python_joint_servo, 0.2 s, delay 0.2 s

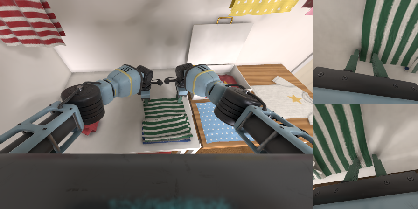R joints 84 2 -77 27 69 -76 -69, 615 -138 132, -4 0 -100, 100 6 -4, 34. L joints 87 -2 -94 32 82 -72 -50, 594 63 133, -3 0 -100, -100 -7 3, 34. Torso joints 469. Base. Head 0 55. Camera 144 0 736, 57 0 -82, 0 -100 0
right.servo_j([1.466, 0.042, -1.338, 0.474, 1.206, -1.324, -1.200])
right.gripper.move(0.034)
left.servo_j([1.524, -0.037, -1.638, 0.559, 1.427, -1.257, -0.874])
left.gripper.move(0.034)
torso.move(0.469)
base.move(0.000, 0.000, 0.000)
head.move(0.000, 0.959)

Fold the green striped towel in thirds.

right.servo_j([1.466, 0.016, -1.335, 0.419, 1.207, -1.310, -1.227])
left.servo_j([1.517, -0.057, -1.635, 0.516, 1.428, -1.251, -0.897])
head.move(0.000, 0.957)
